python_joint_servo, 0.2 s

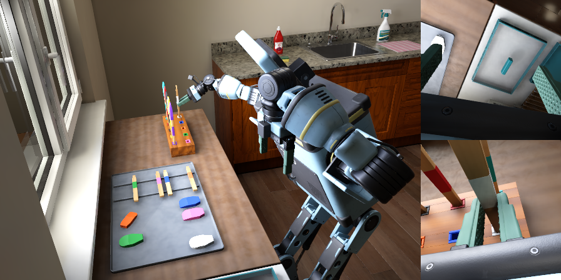R joints 149 118 -104 60 -60 56 -61, 281 -866 132, 87 -16 -47, -18 -98 0, 17. L joints 157 49 -82 108 -49 115 -110, 353 238 386, 0 0 -100, 0 100 0, 110. Torso joints 412. Base. Camera 814 972 903, -32 -83 -47, -92 38 -6
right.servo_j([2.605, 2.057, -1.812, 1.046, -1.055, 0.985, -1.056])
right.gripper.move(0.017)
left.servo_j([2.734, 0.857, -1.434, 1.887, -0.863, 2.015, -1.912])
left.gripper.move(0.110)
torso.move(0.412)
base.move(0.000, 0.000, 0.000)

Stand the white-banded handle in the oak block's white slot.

right.servo_j([2.602, 2.059, -1.816, 1.047, -1.047, 0.979, -1.061])
right.gripper.move(0.000)
